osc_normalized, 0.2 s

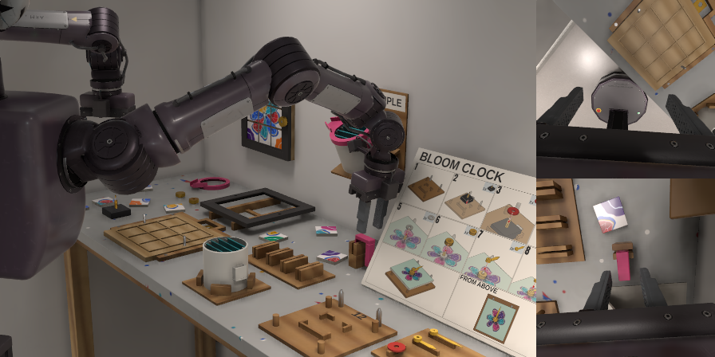R 492 -592 103, 11 13 -99, 76 -65 0, 36. L 512 -14 233, 0 0 -100, 0 -100 0, 110. Base. Camera -1056 -718 652, 94 21 -28, 22 -98 0

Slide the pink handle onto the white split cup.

[0.000, 0.000, 0.000, 0.000, 0.000, 0.000, 0.34, 0.000, 0.000, 0.000, 0.000, 0.000, 0.000, -1.00, 0.000, 0.000, 0.000]
